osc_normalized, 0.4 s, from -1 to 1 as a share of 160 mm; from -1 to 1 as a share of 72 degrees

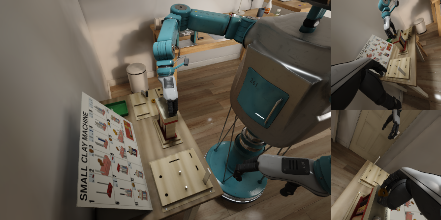R 490 -84 196, 0 0 -100, 27 96 0, 20, tips 15 28 124, 24 63 125, 7 64 125. L 400 280 253, 1 0 -100, -69 72 0, 84, tips 15 3 124, 21 -96 125, 4 -96 125. Base. Camera 658 340 667, -22 -65 -72, -94 35 -3

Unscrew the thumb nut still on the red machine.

[0.002, -0.002, 0.002, 0.004, 0.001, 0.598, 0.58, -0.008, -0.093, 0.024, 0.009, 0.062, 0.017, 0.000, 0.037, 0.011, 0.000, 0.000, 0.000, 0.000, 0.000, 0.000, -0.76, 0.000, 0.000, 0.000, 0.000, 0.000, 0.000, 0.000, 0.000, 0.000, 0.000, 0.000, 0.000]
